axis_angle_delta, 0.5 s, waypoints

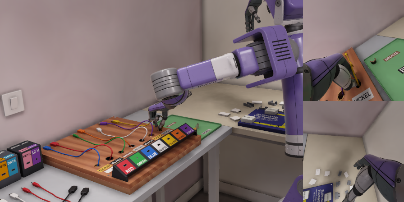R 562 -368 437, -44 18 -88, 83 -29 -47, 96, tips 15 -12 123, 21 106 124, 4 106 125, -13 107 122. L 511 288 64, 16 1 -99, -93 -33 -15, 0, tips 15 -36 124, 16 -57 124, 6 -43 70, -10 -40 62. Base. Camera -763 1141 645, 80 -52 -29, -55 -83 -5

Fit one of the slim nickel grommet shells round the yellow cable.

right position: 0.0 0.0 0.0; thumb: 0.0 0.0 0.0
left position: 1.1 0.3 1.4; rotation: 0.85 0.39 0.34 0.1; gripper: 0.4; thumb: 0.0 0.3 0.1; index: -0.1 -0.4 0.1; middle: 0.0 0.0 0.4; ring: 0.0 0.0 0.4
base: 0.0 0.0 0.0
